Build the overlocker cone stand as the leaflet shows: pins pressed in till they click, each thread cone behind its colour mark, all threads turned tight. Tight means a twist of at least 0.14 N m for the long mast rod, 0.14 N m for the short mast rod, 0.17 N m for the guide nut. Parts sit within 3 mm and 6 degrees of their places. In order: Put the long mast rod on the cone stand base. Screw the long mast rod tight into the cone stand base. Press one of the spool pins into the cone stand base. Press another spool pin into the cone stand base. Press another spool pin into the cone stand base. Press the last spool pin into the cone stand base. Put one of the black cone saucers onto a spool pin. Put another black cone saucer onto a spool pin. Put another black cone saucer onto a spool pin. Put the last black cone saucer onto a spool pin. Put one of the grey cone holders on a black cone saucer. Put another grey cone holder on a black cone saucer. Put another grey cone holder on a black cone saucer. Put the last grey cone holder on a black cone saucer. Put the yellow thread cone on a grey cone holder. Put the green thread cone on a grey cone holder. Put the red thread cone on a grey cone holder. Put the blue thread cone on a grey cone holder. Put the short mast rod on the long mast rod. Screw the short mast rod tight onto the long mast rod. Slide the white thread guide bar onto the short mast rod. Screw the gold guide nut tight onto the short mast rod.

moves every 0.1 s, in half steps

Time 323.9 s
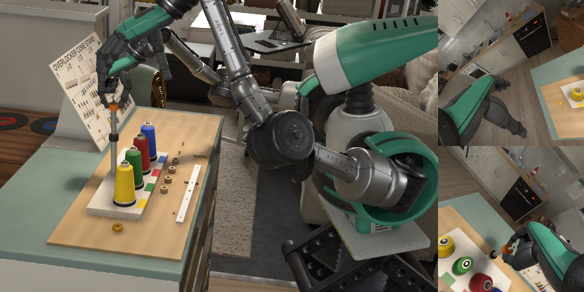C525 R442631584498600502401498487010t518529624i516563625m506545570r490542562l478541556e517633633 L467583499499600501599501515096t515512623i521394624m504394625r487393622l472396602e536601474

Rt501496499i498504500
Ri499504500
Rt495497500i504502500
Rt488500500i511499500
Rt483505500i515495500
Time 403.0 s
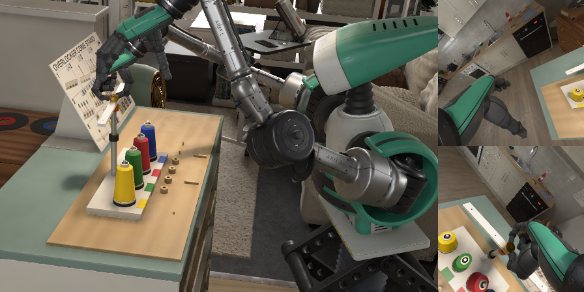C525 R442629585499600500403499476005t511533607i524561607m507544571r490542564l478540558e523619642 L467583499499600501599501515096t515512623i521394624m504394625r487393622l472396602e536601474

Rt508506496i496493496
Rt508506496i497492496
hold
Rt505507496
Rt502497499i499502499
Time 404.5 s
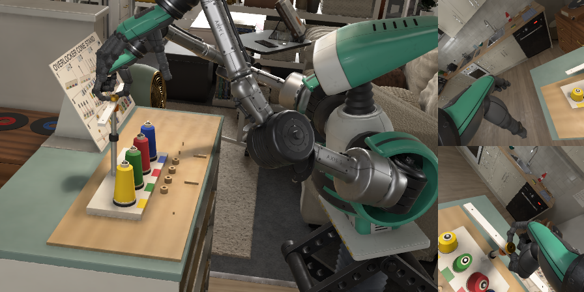C525 R442629585499600500403499476003t507533607i527559607m507544571r490542564l478540558e523619642 L467583499499600501599501515096t515512623i521394624m504394625r487393622l472396602e536601474

Rt507506498
Ri496493496
Rt508506497i495493496
Ri494493496
Rt509506496
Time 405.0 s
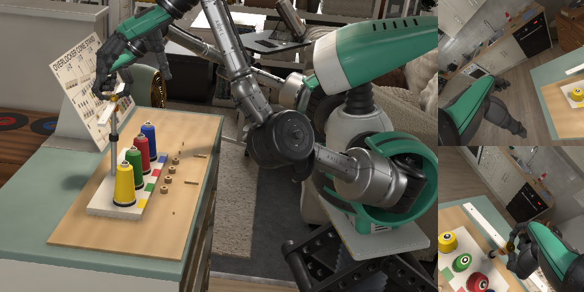C525 R442629585499600500403499476005t512532608i522561608m507544571r490542564l478540558e523619642 L467583499499600500599501515096t515512623i521394624m504394625r487393622l472396602e536601474

Rt508507496i496493496
Rt507507496
Rt506507496
Rt502498499i499501499
Rt501497499i499504499
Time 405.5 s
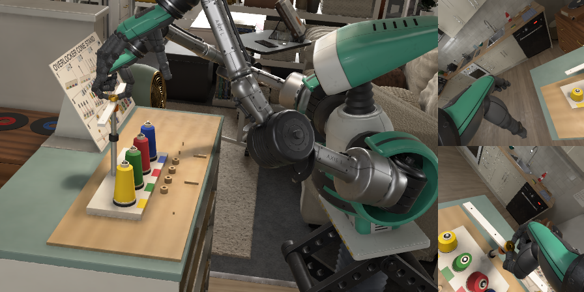C525 R442629585499600500403499476008t518530607i518563607m507544571r490542564l478540558e523619642 L468583499499600500599501515096t515512623i521394624m504394625r487393622l472396602e536601474

Rt500496500i499505500
Rt497498500i502503500
Rt493500500i507500500
Rt489502500i510497500
Rt490503500i510496500
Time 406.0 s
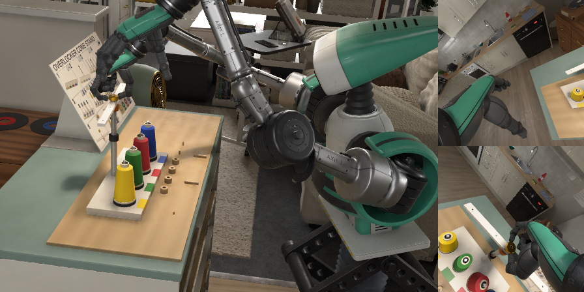C525 R442629585499600500403499476011t509528607i526564607m507544571r490542564l478540558e523619642 L468583499499600501599501515096t515512623i521394624m504394625r487393622l472396602e536601474

Rt495504499i504495499
Rt502507498i499492498
Rt506510498i495490497
Rt507508498i495492497
hold
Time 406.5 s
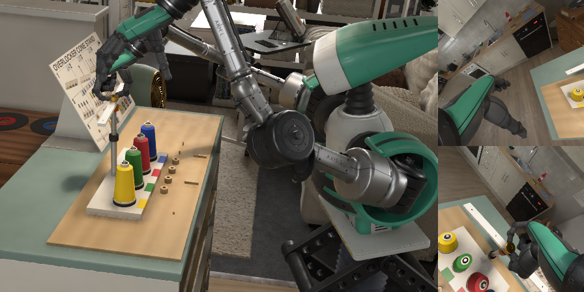C525 R442629585499600500403499476004t508533607i528560607m507544571r490542564l478540558e523619642 L467583499499600501599501515096t515512623i521394624m504394625r487393622l472396602e536601474

Rt507506498i495493496
Rt507506497i495493496
Rt508506497i495493496
Rt508506497i495493496
Rt508506496
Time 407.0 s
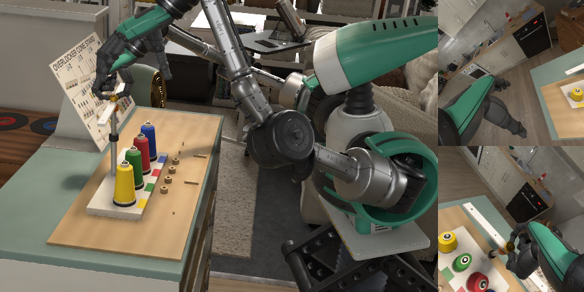C525 R442629585499600500403499476006t513532607i521562607m507544571r490542564l478540558e523619642 L468583499499600500599501515096t515512623i521394624m504394625r487393622l472396602e536601474

Rt507507496i497492496
Rt506507496
R500500497t503498500i499500500
Rt502497500i500503500
Rt501496500i499505500
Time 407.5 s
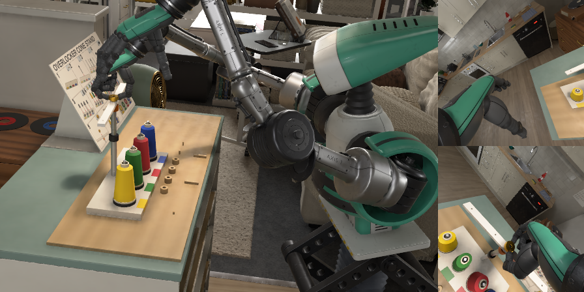C525 R442629585499600500403499476010t517529607i518564607m507544571r490542564l478540558e523619642 L468583499499600500599501515096t515512623i521394624m504394625r487393622l472396602e536601474

Rt499497499i500503499
Rt495499499i505501499
Rt490501500i509498500
Rt489503500i511496500
Rt493504500i507495500
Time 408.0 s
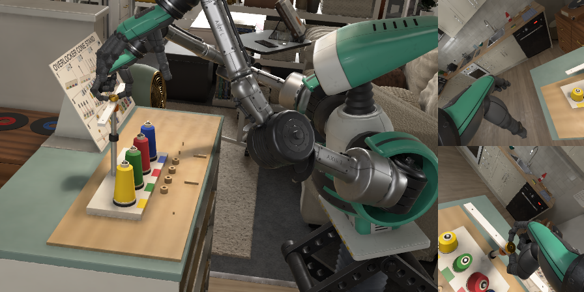C525 R442629585499600500403499476010t507529607i528563607m507544571r490542564l478540558e523619642 L468583499499600501599501515096t515512623i521394624m504394625r487393622l472396602e536601474

Rt499506499i501494499
Rt505509498i496491497
Rt506510498i494491497
Rt507507498
hold
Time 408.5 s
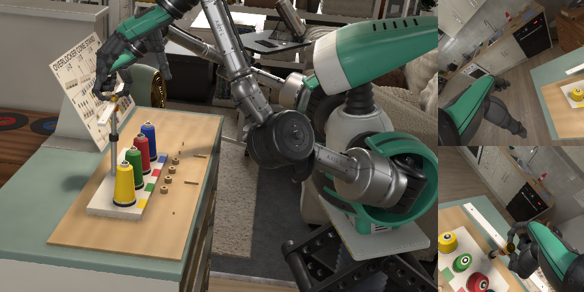C525 R442629585499600500403499476004t508533607i527560607m507544571r490542564l478540558e523619642 L468583499499600501599501515096t515512623i521394624m504394625r487393622l472396602e536601474

Rt508506497i496493496
Ri495493496
Rt508506497
Rt508506496i495493496
Rt508507496
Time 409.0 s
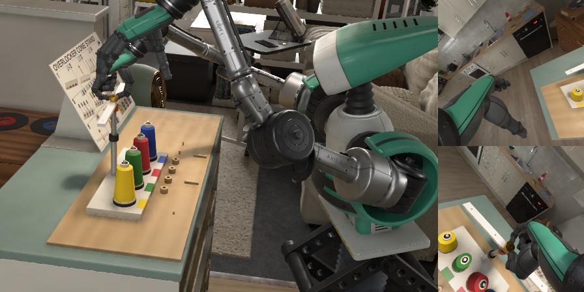C525 R442629585499600500403499476006t514532607i520562608m507544571r490542564l478540558e523619642 L468583499499600500599501515096t515512623i521394624m504394625r487393622l472396602e536601474

Rt507507496
Ri500492496
Rt502498499i499502499
Rt502496499i499505499
Rt500496500
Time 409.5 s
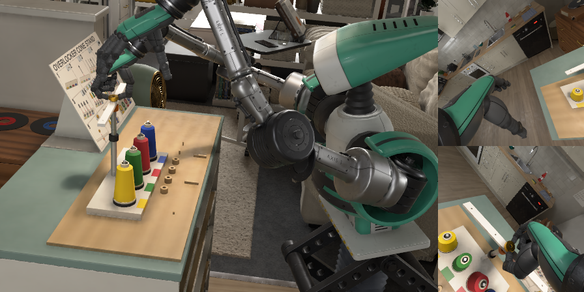C525 R442630585499600500403499476011t518528607i518565606m507544571r490542564l478540558e523619642 L468583499499600500599501515096t515512623i521394624m504394625r487393622l472396602e536601474

Rt497498500i503503500
Rt492500500i508499500
R500500500t489502500i511497501
Rt490503500i508495500
Rt496505499i503494499
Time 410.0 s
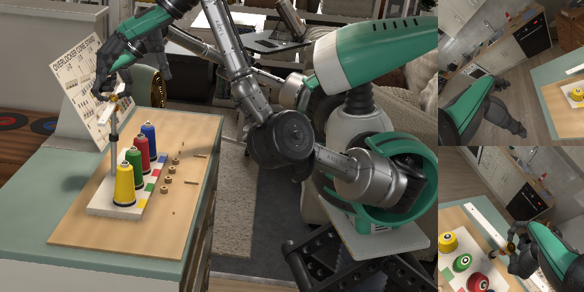C525 R442630585499600500403499476009t506529607i529562607m507544571r490542564l478540558e523619642 L467583499499600501599501515096t515512623i521394624m504394625r487393622l472396602e536601474

Rt502508498i497492497
Rt506511498i495490497
Rt507508498i495492497
hold
Rt507506497i495493496
